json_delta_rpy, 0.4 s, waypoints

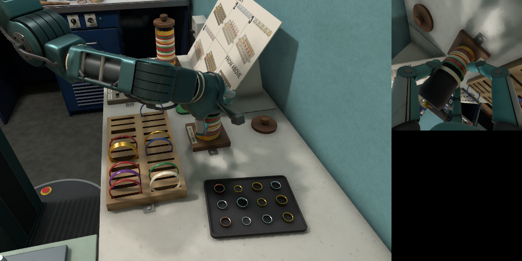R 611 -152 919, 17 55 -82, -95 -14 -29, 64, tips 0 -44 153, 28 16 150, -39 22 152. Base. Camera 536 -700 1325, 7 76 -64, 100 -8 1

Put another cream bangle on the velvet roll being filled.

{"arm": {"position": {"x": 0.1, "y": -0.1, "z": -8.6}, "rotation": {"roll": -0.1, "pitch": -0.1, "yaw": -0.1}, "grip": 0.47, "thumb": {"thumb_x": 0.0, "thumb_y": -2.0, "thumb_z": 0.1}, "index": {"index_x": 1.5, "index_y": 1.0, "index_z": 0.0}, "middle": {"middle_x": -1.7, "middle_y": 1.4, "middle_z": 0.2}}}
